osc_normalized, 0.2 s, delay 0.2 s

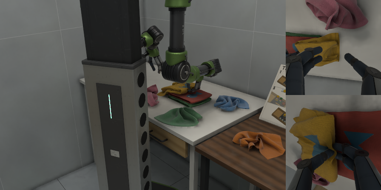R 437 -155 841, 16 40 -90, -34 -83 -43, 0, tips 0 -6 142, 12 8 145, -12 7 144. L 413 45 952, 13 -17 -98, 50 86 -8, 50, tips 0 35 146, 12 -33 147, -12 -33 147. Base. Camera -1097 -645 1479, 82 43 -38, 45 -89 -5

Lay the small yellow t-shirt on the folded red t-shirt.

[-0.003, -0.012, 0.033, 0.030, -0.006, 0.000, 1.00, 0.000, 0.000, 0.000, 0.000, 0.000, 0.000, 0.000, 0.000, 0.000, 0.000, 0.000, 0.000, 0.000, 0.000, 0.000, 0.21, 0.000, 0.000, 0.000, 0.000, 0.000, 0.000, 0.000, 0.000, 0.000, 0.000, 0.000, 0.000]
